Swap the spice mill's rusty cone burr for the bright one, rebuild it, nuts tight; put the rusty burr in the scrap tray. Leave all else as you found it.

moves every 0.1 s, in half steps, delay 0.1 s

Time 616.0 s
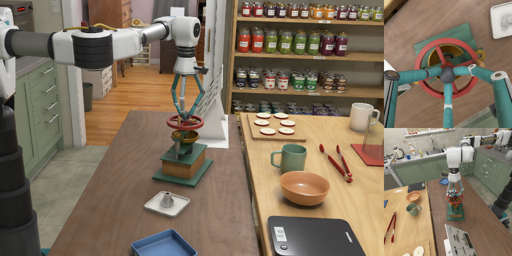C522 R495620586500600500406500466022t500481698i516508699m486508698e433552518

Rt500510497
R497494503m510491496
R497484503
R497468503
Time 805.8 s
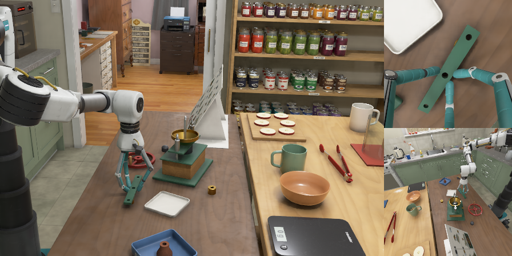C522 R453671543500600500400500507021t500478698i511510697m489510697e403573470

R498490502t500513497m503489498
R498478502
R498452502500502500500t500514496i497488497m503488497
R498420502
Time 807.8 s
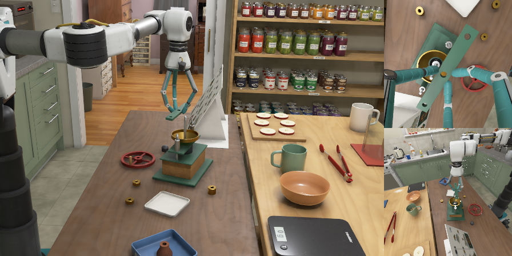C522 R490615584499600499405499532022t500476699i512507697m488507698e432549515

R514516517
hold
R498502502502500498500
hold
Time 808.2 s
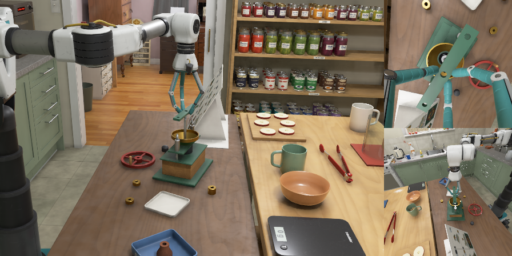C522 R493618587499600500406500533022t500476699i512507697m488507698e433550518

hold
hold
R497504503
R495510505500498498500t500518495
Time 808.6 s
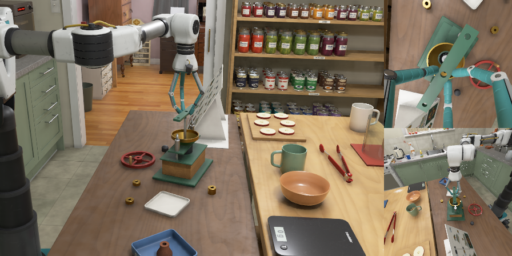C522 R494618587500600500406500534022t500476699i512507697m488507698e433550518

R495518505
R497522503
R497532503500498500500
R497540503
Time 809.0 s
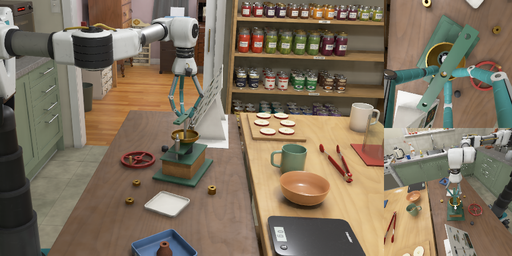C522 R493622587500600500405500532022t500476699i512507697m488507698e433553517

R497546503e501522504
R497546503e501518504
R498538502
R498534502
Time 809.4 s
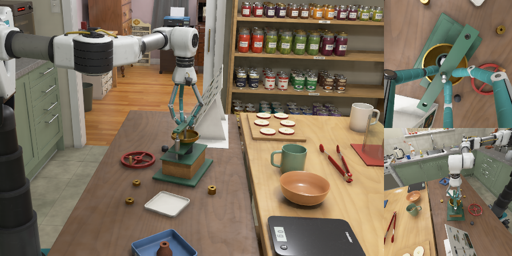C522 R493630587500600500405500532022t500476699i512507697m488507698e433556518

R498528502
R498526502t500513496i499494499m501494499
R498516502t500505499i500497500m500498500
Rt500499500i501500500m499500500
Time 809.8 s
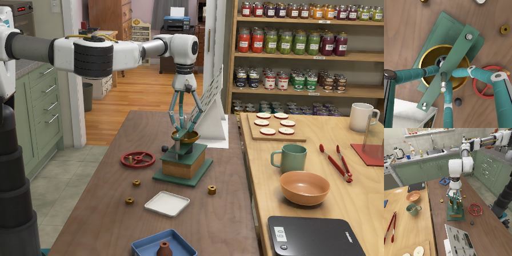C522 R493635587500600500405500532023t500476699i512508698m488508698e433558518

R497500503t500498500i501500500m498500500
Rt500498500i502500500
Rt500498500i503500500m497500500
Rt500495500i508503500m492503500
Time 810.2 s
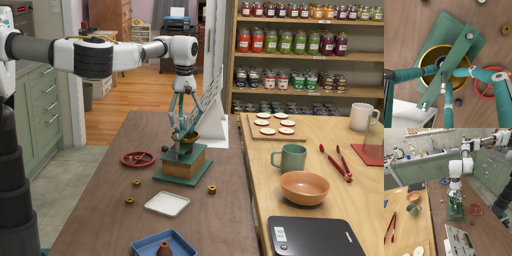C522 R493636588500600500405500532027t500473699i514509698m486509698e433559518

Rt500491500i515507501m484508501
Rt500494500i512506501m487507501
Rt500499500i507504501
Rm498501501
